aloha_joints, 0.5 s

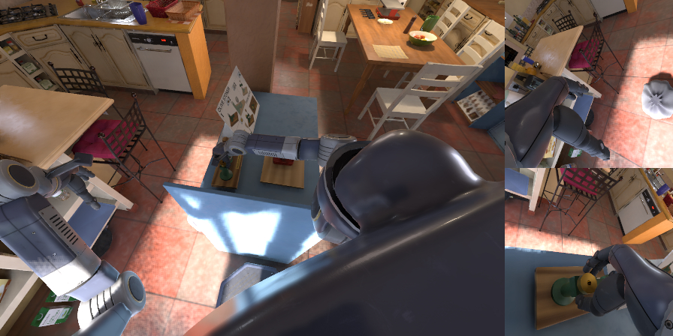R joints 53 56 -100 78 40 -42 29, 562 -215 994, -1 -1 -100, 97 22 -1, 40, tips 15 19 124, 24 74 125, 6 74 126, -10 40 63, -21 39 57. L joints 0 37 -1 101 0 -101 1, 545 189 1209, 0 0 -100, -100 0 0, 96, tips 15 12 123, 21 -106 124, 4 -106 125, -13 -107 122, -28 -104 102. Torso joints 813. Base. Head -36 56. Camera 92 -43 1662, 46 -33 -83, -58 -81 0
[0.000, 0.640, -0.017, 1.769, 0.001, -1.764, 0.017, 1.00, 0.015, 0.012, 0.123, 0.021, -0.106, 0.124, 0.004, -0.106, 0.125, -0.013, -0.107, 0.122, -0.028, -0.104, 0.102, 0.926, 0.986, -1.746, 1.363, 0.703, -0.730, 0.506, 0.42, 0.015, 0.019, 0.124, 0.024, 0.074, 0.125, 0.006, 0.074, 0.126, -0.010, 0.040, 0.063, -0.021, 0.039, 0.057, 0.813, 0.000, 0.000, 0.000, -0.620, 0.971]

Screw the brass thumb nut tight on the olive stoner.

[0.000, 0.640, -0.017, 1.770, 0.000, -1.765, 0.017, 1.00, 0.015, 0.012, 0.123, 0.021, -0.106, 0.124, 0.004, -0.106, 0.125, -0.013, -0.107, 0.122, -0.028, -0.104, 0.102, 0.875, 1.089, -1.741, 1.134, 1.607, -0.687, -0.719, 0.42, 0.015, 0.019, 0.124, 0.024, 0.074, 0.125, 0.006, 0.074, 0.126, -0.010, 0.040, 0.066, -0.021, 0.039, 0.060, 0.813, 0.000, 0.000, 0.000, -0.618, 0.970]
